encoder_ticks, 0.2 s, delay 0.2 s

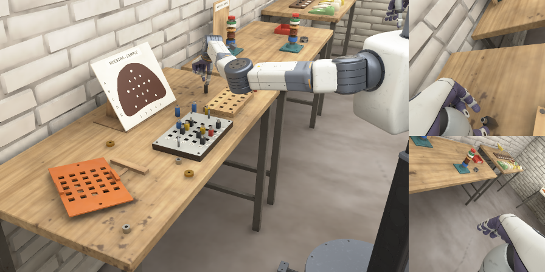R joints 118 74 -73 128 -94 114 -106, 398 -341 328, 0 0 -100, 88 -48 0, 96, tips 15 -12 123, 21 106 124, 4 106 125, -13 107 122, -28 104 102. L joints 75 37 -67 55 66 -58 11, 761 331 62, 0 0 -100, -100 8 0, 14, tips 15 -27 124, 15 -68 125, 6 -43 74, -10 -40 66, -21 -40 59. Torso joints 653. Base. Camera -732 1107 726, 77 -40 -49, -46 -89 0
3396,2893,1218,3504,976,3340,846,96,15,-12,123,21,106,124,4,106,125,-13,107,122,-28,104,102,2903,2471,1286,2670,2794,1388,2178,14,15,-27,124,15,-68,125,6,-43,74,-10,-40,66,-21,-40,59,653,0,0,2048

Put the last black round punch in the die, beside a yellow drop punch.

3393,2895,1216,3509,974,3337,848,96,15,-12,123,21,106,124,4,106,125,-13,107,122,-28,104,102,2887,2469,1269,2659,2805,1422,2169,14,15,-26,124,15,-67,125,6,-44,74,-10,-40,66,-21,-40,59,656,0,0,2048
